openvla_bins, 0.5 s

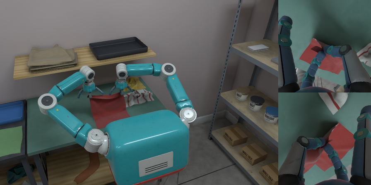R -125 1 1623, -8 65 76, 25 75 -61, 0, tips 0 -8 120, 81 0 120, 0 6 119, -75 0 122. L -324 19 1554, -8 63 77, -24 -76 60, 0, tips 0 7 120, 75 0 122, 0 -6 120, -85 0 118. Base. Camera 1858, 0 -83 -55

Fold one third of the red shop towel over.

115 138 174 128 128 128 0 128 128 128 128 128 128 128 128 128 128 128 128 114 138 176 127 127 127 0 128 128 128 128 128 128 128 128 128 128 128 128 128 128 128
